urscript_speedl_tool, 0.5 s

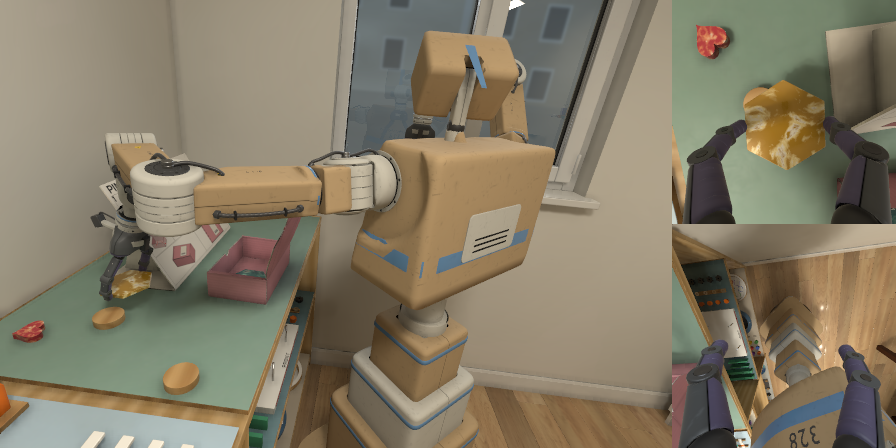R 276 232 1103, -1 100 -4, 97 0 -24, 126, tips 0 -75 146, 0 74 147. L -426 433 649, -28 96 9, 16 -5 99, 88, tips 0 54 146, 0 -51 147. Base. Camera 530, 3 37 93, 100 -8 0

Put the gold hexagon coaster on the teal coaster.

speedl(in_tool([0.000, 0.001, 0.000, 0.00, 0.00, 0.00]), a=5) # right
rq_move(0) # right
set_thumb([0.000, 0.000, 0.000]) # right
set_index([0.000, 0.000, 0.000]) # right
speedl(in_tool([-0.045, 0.063, -0.020, -0.09, -0.11, 0.05]), a=5) # left
rq_move(108) # left
set_thumb([0.000, 0.000, 0.000]) # left
set_index([0.000, 0.000, 0.000]) # left
set_base([0.000, 0.000, 0.000])
